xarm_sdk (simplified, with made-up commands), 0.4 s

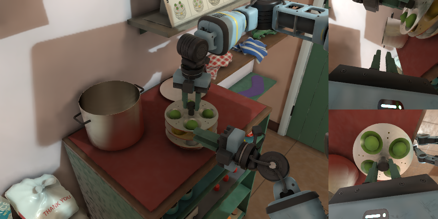R 475 -229 150, 0 0 -100, -100 6 0, 30. L 413 -59 181, 95 -31 -1, -1 1 -100, 16. Base. Camera 305 495 699, 28 -75 -60, -95 -32 -4
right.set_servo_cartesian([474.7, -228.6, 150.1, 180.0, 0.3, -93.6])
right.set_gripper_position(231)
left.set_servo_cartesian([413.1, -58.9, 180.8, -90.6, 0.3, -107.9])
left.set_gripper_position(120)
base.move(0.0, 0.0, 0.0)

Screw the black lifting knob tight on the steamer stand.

right.set_servo_cartesian([474.8, -228.8, 149.3, 179.9, 0.3, -95.3])
right.set_gripper_position(369)
left.set_servo_cartesian([413.3, -58.9, 180.9, -90.6, 0.3, -107.9])
